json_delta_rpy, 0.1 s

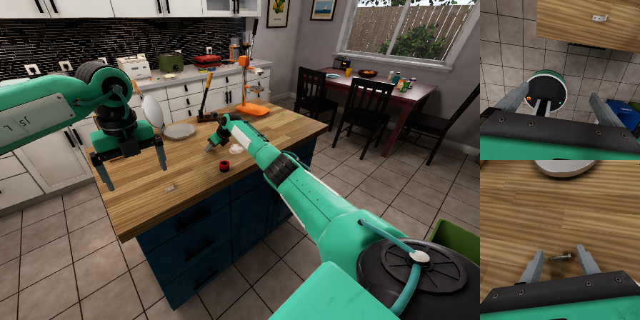R 892 -469 27, 59 21 -78, 34 -94 0, 58. L 571 -93 249, 0 0 -100, 0 -100 0, 110. Camera 127 -56 560, 64 -50 -58, -61 -79 0

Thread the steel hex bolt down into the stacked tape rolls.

{"right": {"position": {"x": 0.6, "y": 0.0, "z": -2.9}}}
